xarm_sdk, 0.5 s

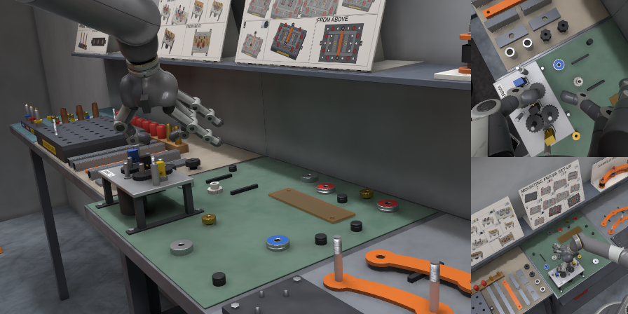R 612 37 137, 35 27 -90, 61 -80 0, 37, tips 0 -31 158, 30 124 157, 0 29 160, -30 121 160. Base. Camera -133 -750 388, 76 60 -27, 60 -80 -9
arm.set_servo_cartesian([612.4, 36.6, 137.0, -179.9, -26.2, 37.3])
arm.set_gripper_position(209)
arm.move_thumb(0.0, -31.2, 158.0)
arm.move_index(30.3, 124.2, 157.0)
arm.move_middle(0.0, 29.5, 160.1)
arm.move_ring(-30.3, 121.2, 160.1)
base.move(0.0, 0.0, 0.0)

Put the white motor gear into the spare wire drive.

arm.set_servo_cartesian([672.3, -13.5, 89.7, -179.7, -19.5, 18.7])
arm.set_gripper_position(211)
arm.move_thumb(0.0, -31.2, 157.5)
arm.move_index(30.3, 124.0, 157.4)
arm.move_middle(0.0, 29.6, 160.0)
arm.move_ring(-30.3, 123.3, 157.9)
